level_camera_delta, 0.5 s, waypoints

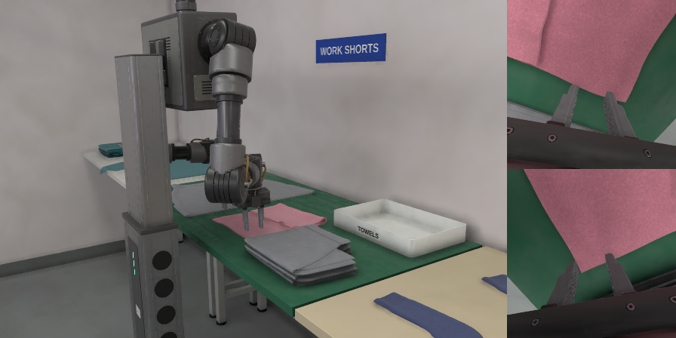R -14 519 1500, 2 100 3, 95 -3 30, 39. L -105 510 1728, 1 100 0, -76 1 -65, 37. Base. Camera 566, -1 21 98, 100 3 0

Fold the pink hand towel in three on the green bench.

R502517494497479503497 L471526478500519501499 B500500500
